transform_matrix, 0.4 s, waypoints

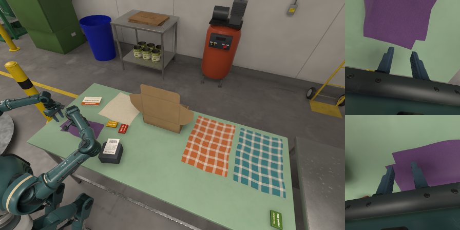R 481 -104 895, 0 0 -100, 0 100 0, 36. L 516 156 892, 0 0 -100, -100 0 0, 36. Base. Camera 31 -903 1857, 64 23 -74, 36 -93 2
right matrix: -1.000 0.000 -0.002 0.481 0.000 1.000 0.004 -0.104 0.002 0.004 -1.000 0.895; gripper: 0.036
left matrix: 0.000 -1.000 0.002 0.516 -1.000 0.000 0.004 0.156 -0.004 -0.002 -1.000 0.892; gripper: 0.036
base: 0.000 0.000 0.000

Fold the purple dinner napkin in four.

right matrix: -1.000 -0.001 -0.003 0.476 -0.001 1.000 0.004 -0.103 0.003 0.004 -1.000 0.833
left matrix: 0.001 -1.000 0.002 0.511 -1.000 -0.001 0.004 0.159 -0.004 -0.002 -1.000 0.834; gripper: 0.035
